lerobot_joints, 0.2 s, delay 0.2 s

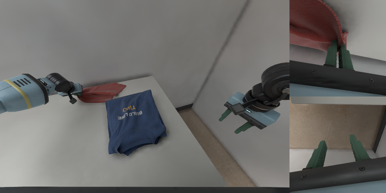R joints 118 74 -86 128 -86 94 -69, 387 -334 963, 0 1 -100, 84 53 0, 50. L joints 108 53 -98 74 64 -53 52, 673 448 845, 49 16 -86, -32 95 0, 6. Torso joints 409. Base. Head 0 46. Camera 193 0 1316, 70 0 -72, 0 -100 0
{"right_j1.pos": 118.3, "right_j2.pos": 74.3, "right_j3.pos": -86.1, "right_j4.pos": 127.8, "right_j5.pos": -85.8, "right_j6.pos": 93.9, "right_j7.pos": -68.6, "right_grip.pos": 46, "left_j1.pos": 108.4, "left_j2.pos": 52.6, "left_j3.pos": -98.2, "left_j4.pos": 74.5, "left_j5.pos": 64.3, "left_j6.pos": -52.8, "left_j7.pos": 52.3, "left_grip.pos": 6, "t1.pos": 409.1, "forward.pos": 0.0, "left.pos": 0.0, "turn_left.pos": 0.0, "pan.pos": 0.1, "tilt.pos": 45.7}

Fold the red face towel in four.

{"right_j1.pos": 118.1, "right_j2.pos": 74.3, "right_j3.pos": -86.3, "right_j4.pos": 127.8, "right_j5.pos": -86.0, "right_j6.pos": 93.8, "right_j7.pos": -68.6, "right_grip.pos": 46, "left_j1.pos": 107.2, "left_j2.pos": 57.4, "left_j3.pos": -97.1, "left_j4.pos": 74.2, "left_j5.pos": 65.5, "left_j6.pos": -52.0, "left_j7.pos": 49.6, "left_grip.pos": 7, "t1.pos": 410.5, "forward.pos": -0.1, "left.pos": 0.0, "turn_left.pos": 0.0, "pan.pos": 0.1, "tilt.pos": 45.8}
